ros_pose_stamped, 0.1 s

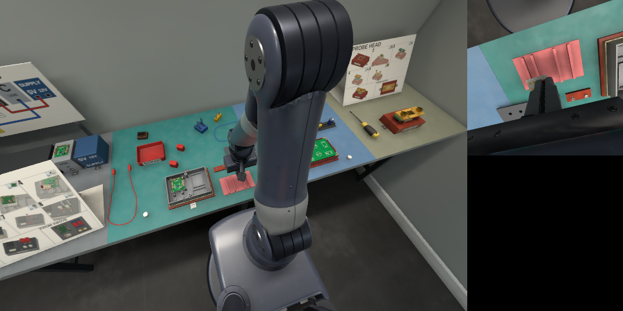R 323 9 84, 0 0 -100, -2 100 0, 5. Base. Head -17 57. Camera 7 132 732, 52 -16 -84, -30 -95 0
pose: {position: {x: 0.3228, y: 0.0086, z: 0.0838}, orientation: {x: -0.008, y: 1.000, z: -0.002, w: 0.001}}
gripper: {position: 0.0048}
base: {forward: 0.0000, left: 0.0000, turn_left: 0.000}
head: {pan: -0.303, tilt: 0.994}

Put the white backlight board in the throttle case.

pose: {position: {x: 0.3227, y: 0.0534, z: 0.1011}, orientation: {x: -0.009, y: 1.000, z: 0.000, w: -0.001}}
gripper: {position: 0.0044}
base: {forward: 0.0001, left: 0.0002, turn_left: 0.000}
